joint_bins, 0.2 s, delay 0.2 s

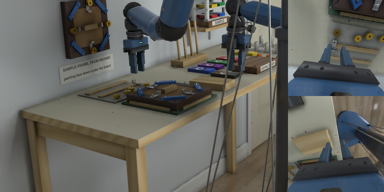R joints -26 -28 135 0 -107 -74, 240 -140 85, 0 0 -100, -99 -17 0, 32. L joints -17 25 75 0 -100 25, 563 65 74, 0 0 -100, -13 99 0, 31. Torso joints 726. Base. Camera -863 1221 500, 74 -61 -28, -65 -76 -6

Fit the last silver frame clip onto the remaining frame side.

128 128 128 128 128 128 87 128 130 125 128 130 128 84 128 128 128 128
